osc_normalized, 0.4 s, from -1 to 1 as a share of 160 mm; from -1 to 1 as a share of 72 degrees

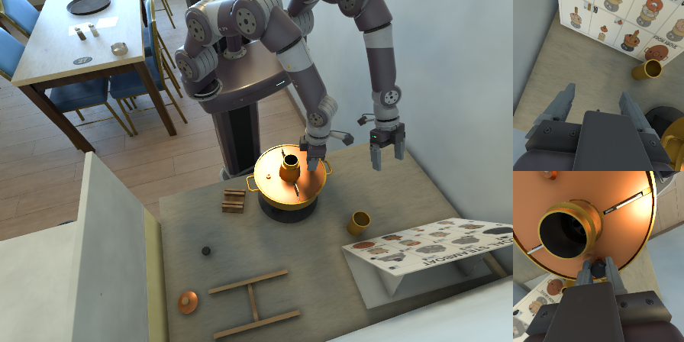R 454 -9 193, 1 0 -100, -83 55 -1, 27. L 580 213 178, 50 -5 -87, -9 -100 0, 84. Base. Camera 795 -389 877, -50 26 -83, 52 85 -5

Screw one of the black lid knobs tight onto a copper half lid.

[0.001, 0.002, -0.006, -0.004, 0.001, 0.314, 0.15, 0.000, 0.000, 0.000, 0.000, 0.000, 0.000, -0.78, 0.000, 0.000, 0.000]
